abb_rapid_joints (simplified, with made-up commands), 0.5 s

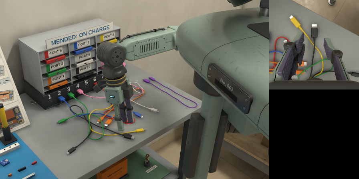R joints 24 101 -80 129 114 -96 -121, 463 212 63, -12 -14 -98, -75 66 0, 41. Torso joints 617. Base. Camera -392 490 737, 80 -29 -52, -33 -94 2
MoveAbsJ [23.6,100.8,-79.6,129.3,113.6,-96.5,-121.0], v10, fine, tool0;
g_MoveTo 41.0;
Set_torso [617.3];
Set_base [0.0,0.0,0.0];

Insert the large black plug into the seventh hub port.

MoveAbsJ [23.6,98.3,-85.5,130.8,107.9,-93.5,-121.4], v100, fine, tool0;
g_MoveTo 30.1;
Set_torso [618.3];
Set_base [0.2,0.1,0.0];
